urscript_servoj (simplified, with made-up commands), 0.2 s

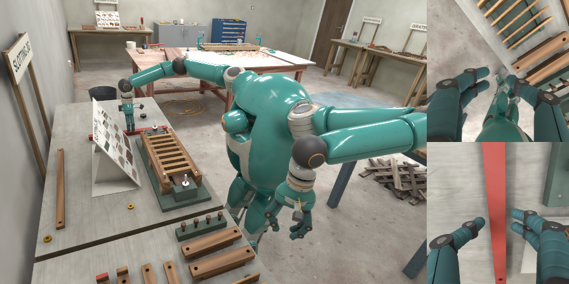R joints 71 78 -80 67 103 -71 -87, 490 -517 43, 0 3 -100, 1 100 3, 40, tips 0 -29 145, 12 28 147, -12 28 146. L joints 77 126 -73 126 -70 79 -23, 259 469 213, 0 0 -100, 76 -65 0, 25, tips 0 22 146, 12 -21 147, -12 -21 146. Torso joints 482. Base. Camera 653 785 721, -40 -76 -51, -90 42 8
right: servoj([1.2396, 1.3529, -1.3894, 1.1611, 1.7910, -1.2407, -1.5220])
right: rq_move(175)
right: set_thumb([0.000, -0.029, 0.145])
right: set_index([0.012, 0.028, 0.147])
right: set_middle([-0.012, 0.028, 0.146])
left: servoj([1.3473, 2.2021, -1.2743, 2.1947, -1.2201, 1.3741, -0.4002])
left: rq_move(204)
left: set_thumb([0.000, 0.022, 0.146])
left: set_index([0.012, -0.021, 0.147])
left: set_middle([-0.012, -0.021, 0.146])
set_torso([0.482])
set_base([0.000, 0.000, 0.0000])

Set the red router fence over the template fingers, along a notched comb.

right: servoj([1.2148, 1.3332, -1.3883, 1.1447, 1.7855, -1.2153, -1.5265])
right: rq_move(184)
right: set_thumb([0.000, -0.025, 0.145])
right: set_index([0.012, 0.023, 0.147])
right: set_middle([-0.012, 0.024, 0.146])
left: set_thumb([0.000, 0.022, 0.145])
left: set_middle([-0.012, -0.020, 0.146])
